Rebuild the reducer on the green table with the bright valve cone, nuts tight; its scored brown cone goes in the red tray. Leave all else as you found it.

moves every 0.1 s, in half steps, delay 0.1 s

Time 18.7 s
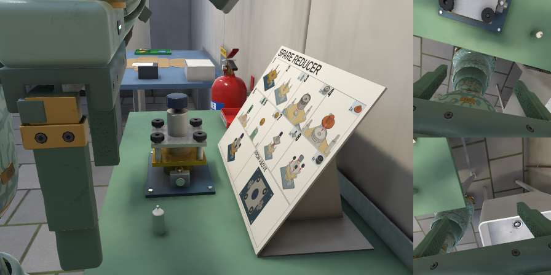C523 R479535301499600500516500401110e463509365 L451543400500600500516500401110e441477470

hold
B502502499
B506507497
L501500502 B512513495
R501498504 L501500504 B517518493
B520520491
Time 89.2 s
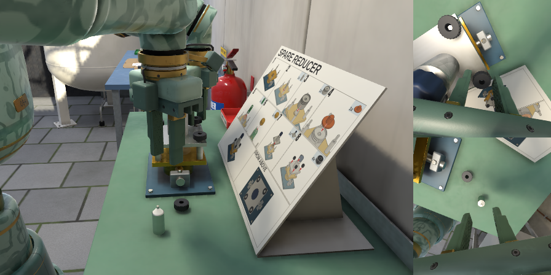C523 R484559369500600500574500433035e456498302 L493566430499600500566500575035e444514483

L500498500500600500500
L498500501500552500500
hold
hold
hold
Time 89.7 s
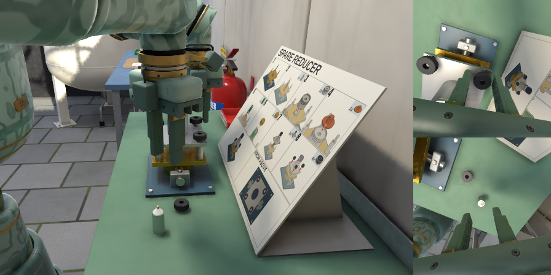C523 R484559369500600500574500433035e456498302 L493566430500600500598500517035e444516482

L500498500500498500465
hold
hold
hold
L497500499500474500500
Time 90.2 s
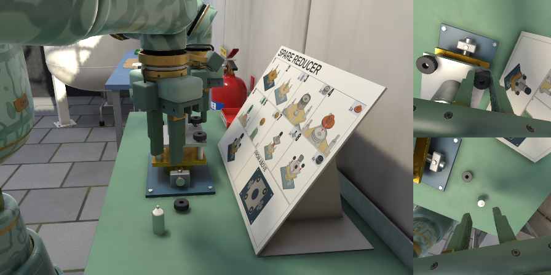C523 R484559369500600500574500433035e456498302 L494566430500600500598500518025e444515482

L497498499500426500500e500500500
L499498498499390498500
L499498498499378498500
L499498498500376500500
L500498500500374500500
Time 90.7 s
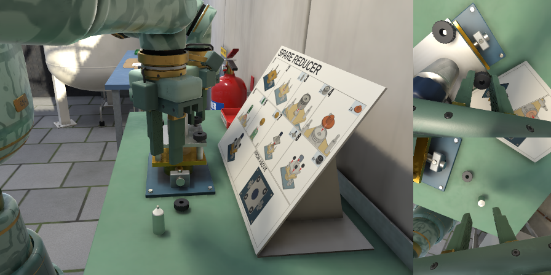C523 R484559369500600500574500433035e456498302 L493566430500600500566500575025e444514483

L500496500499374498500
L501496502500374500500
L501496502500374500500
L501496502500374500500
L501496502502374499500
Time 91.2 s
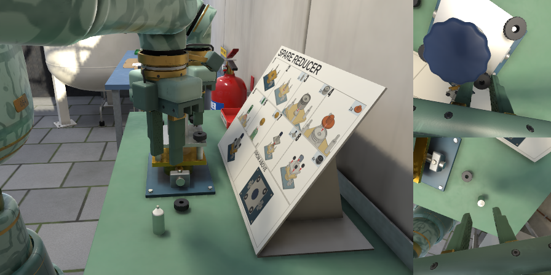C523 R484559368500600500574500433035e456498301 L493566429500600499450500587025e445511484

L501496504502376499500
L501494504500376500500
L500494504500374500500
L500494504502374499500
L498494505500374500500
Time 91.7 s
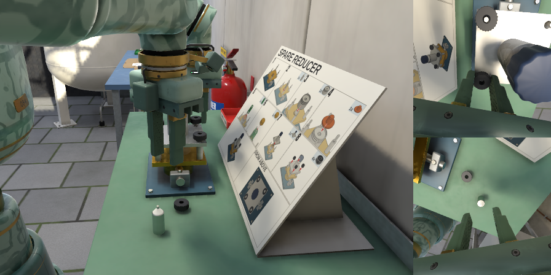C523 R484559368500600500574500433035e456498301 L494566429500600499400500493025e447507485

L498494505500374500500
L497492503501376502500
L495492504501376502500
L495492504501374502500
L496496501500374500500
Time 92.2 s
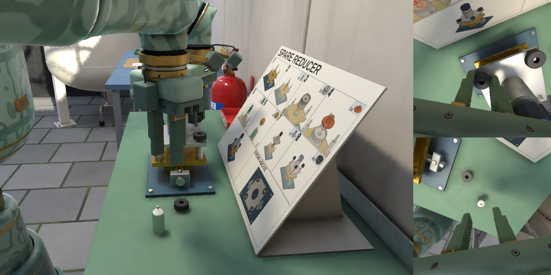C523 R484559369500600500574500433035e456498302 L494565430501600500463500407025e448503486

L498498501500376500500
L498498501500376500500e503490501
L498498501500374500500
L500498500498374501500
L499498498498376501500
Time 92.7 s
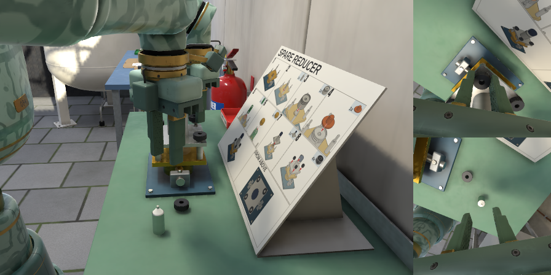C523 R484559369500600500574500433035e456498302 L493565430500600501559500419025e449499486

L500498500500402500500
L498498501500448500500
hold
hold
hold
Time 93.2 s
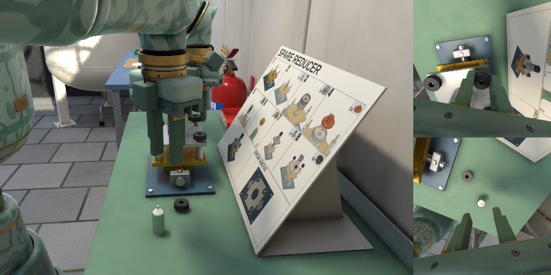C523 R484559369500600500574500433035e456498302 L493565430500600500597500474025e450496486

L497478503500508500500
L493462509500522500500
L485478523500552500500
R500498506 L477508536502578499500
R510500533 L475524541502596499500
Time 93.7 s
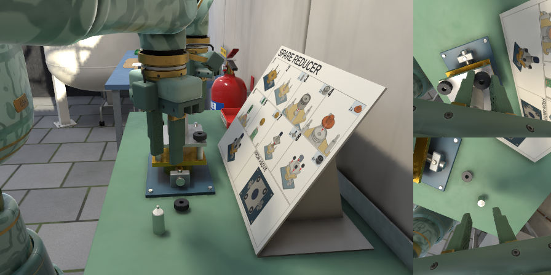C523 R484559369500600500574500433035e456498301 L491561433500600500587500451025e449494489

R520500567 L474528539500604500500
R530498598 L476528539500606500500
R535498613 L476528539500606500500
R538498620500500500500 L476528539503606501500
R535498617 L473528538503606501500
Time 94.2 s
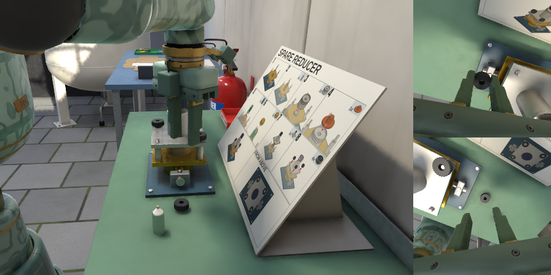C523 R490559387500600500574500433035e464500319 L486567442500600500521500402025e442501500

R528498600 L473528538500606500500
R522500577 L475528537500608500500
R514500544 L475528537502608499500
R506498515 L475526537502608499500
L475526537501606502500
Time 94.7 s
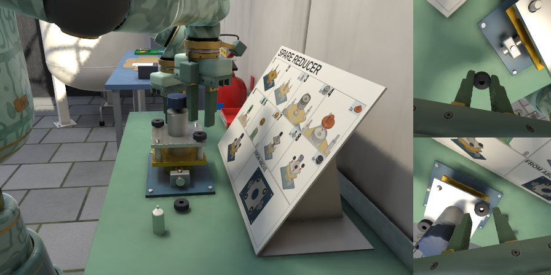C523 R497559410499600500574500433035e468499343 L479576453500600500426500433025e435508508

L475526537501606502500
L475528537500608500500
L475530537500604500500
L476538534500584500500
L481546528502560499500
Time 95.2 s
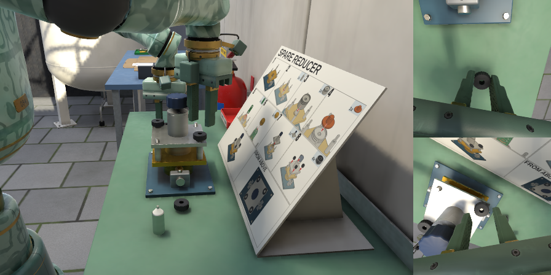C523 R497559410500600500574500433035e468499343 L473583462500600500402500520025e426512514

L487542517501534497500
L494530507500514500500
L498516501500504500500
hold
L500500500
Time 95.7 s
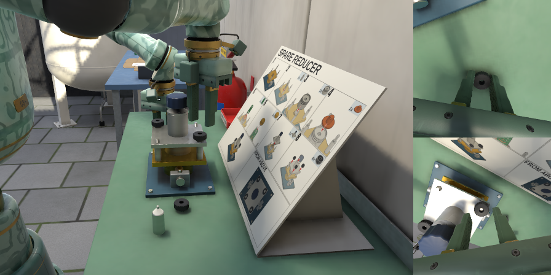C523 R497559410500600500574500433035e468499343 L470591466500600500409500541025e422516516

hold
R500502500500496500500 L500500500500500500510
R498520501500478500500
R496538500500462500500
R496542500500470500500
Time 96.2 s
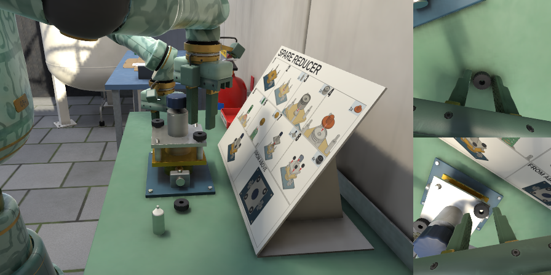C523 R497562410500600500580500440035e468500343 L471591466500600500409500541035e422516516

R497534499 L499494498500504500500
R498518501 L499468498500522500500
R500504500500500500465 L500438500500544500500
L501418502500574500500
L499418503500596500500
